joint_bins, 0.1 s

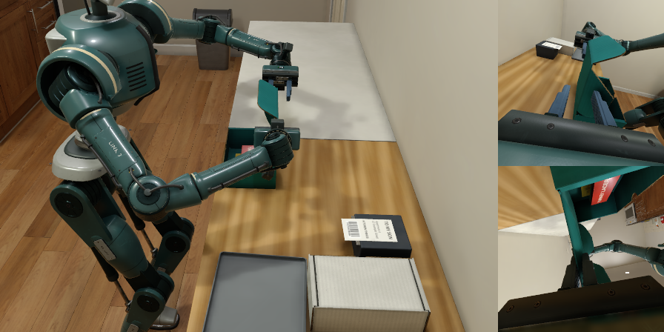R joints 48 32 -44 85 120 -69 112, 489 -33 1027, -12 96 -27, -99 -12 1, 7. L joints 54 63 -62 94 -32 56 -84, 475 172 1029, 10 -96 -26, -99 -10 1, 40. Torso joints 421. Base. Camera 607 -1213 1673, -13 83 -54, 99 16 0

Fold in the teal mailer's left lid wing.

128 128 128 128 128 128 128 13 128 126 127 131 126 123 131 116 128 128 128 128
